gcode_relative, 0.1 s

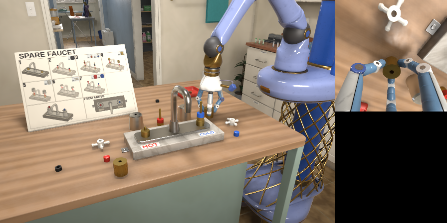R 537 73 870, 1 0 -100, 100 -1 1, 32, tips 0 -23 146, 21 13 146, -21 12 146. Base. Camera 1046 881 1290, -34 -84 -41, -93 38 -1

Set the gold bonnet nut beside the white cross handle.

G91 G1 X0.1 Y0.0 Z-0.5 A0.0 B0.0 C0.2 S17.0
M100 (thumb) 0.0 -6.2 3.0
M100 (index) 6.6 4.1 3.1
M100 (middle) -7.3 4.8 3.9
